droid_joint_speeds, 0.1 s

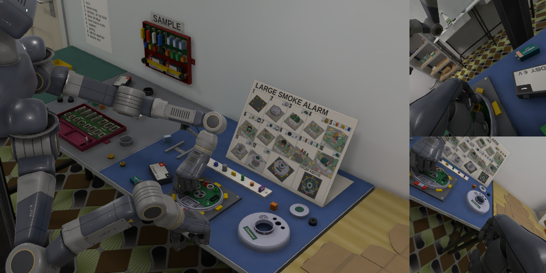R joints 93 59 -68 101 75 -80 -22, 423 -414 114, 0 0 -100, 94 33 0, 11, tips 17 28 106, 17 65 108, 6 43 74, -10 40 66, -21 39 60. L joints -12 69 -56 26 88 -99 -110, 490 -73 18, -3 -2 -100, 82 58 -4, 9, tips 18 -30 106, 18 -64 107, 6 -44 68, -9 -40 60, -21 -40 54. Torso joints 552. Base. Camera 209 -1402 1070, 21 82 -53, 97 -25 -1

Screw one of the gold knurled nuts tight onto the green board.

[0.00, 0.00, 0.00, -0.01, 0.00, 0.00, -0.01, 0.88, 0.000, 0.000, 0.000, 0.000, 0.000, 0.000, 0.000, 0.000, 0.000, 0.000, 0.000, 0.000, 0.000, 0.000, 0.000, -0.01, 0.00, 0.00, -0.02, 0.00, 0.00, 0.00, 0.90, 0.000, 0.000, 0.000, 0.000, 0.000, 0.000, 0.000, 0.000, 0.019, 0.000, 0.000, 0.020, -0.002, 0.000, 0.019, 0.000, 0.000, 0.000, 0.00]
